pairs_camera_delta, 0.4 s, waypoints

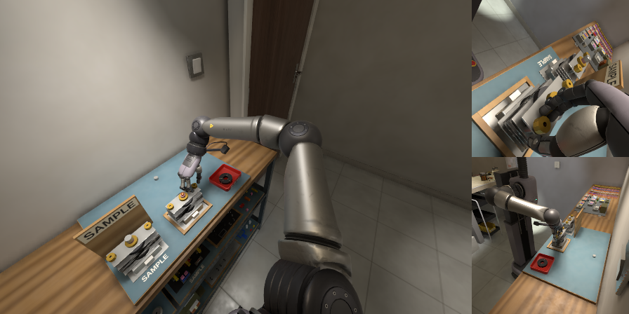R -142 96 584, 1 74 67, -53 57 -62, 26, tips 12 20 104, 20 58 105, 5 59 105, -8 35 51. Base. Camera 584, 0 -74 -67

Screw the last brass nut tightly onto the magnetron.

position x=-1 y=+0 z=+0 rotation rx=-0.5 ry=-42.7 rz=-38.4 grip=+1 thumb thumb_x=+0 thumb_y=+0 thumb_z=+0 index index_x=+0 index_y=+0 index_z=+0 middle middle_x=+0 middle_y=-1 middle_z=+1 ring ring_x=+0 ring_y=-1 ring_z=+4 | base forward=-1 left=+0 turn_left=+0.0
